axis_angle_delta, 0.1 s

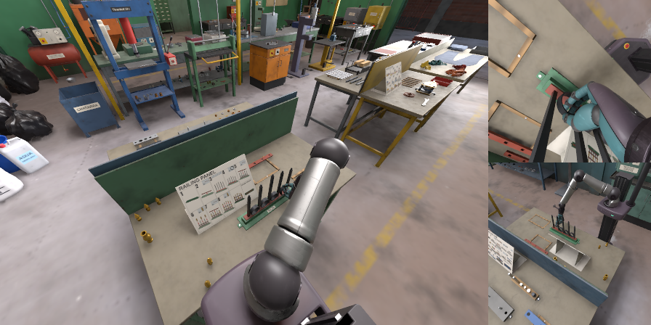R 435 -427 113, 85 12 -52, -51 -5 -86, 1, tips 15 38 124, 24 54 125, 5 54 125, -10 43 56, -22 42 51. Base. Head -31 45. Camera 12 109 965, 61 -36 -71, -52 -86 0

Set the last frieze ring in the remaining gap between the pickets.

position: 0.9 0.1 -0.2; rotation: 0.17 -0.98 0.11 4.7; gripper: 0.0; thumb: 0.1 1.1 -0.4; index: -0.1 -0.6 -0.3; middle: 0.0 -0.7 -0.4; ring: 0.0 0.0 0.0; little: 0.0 0.0 0.0
head: 0.1 0.0
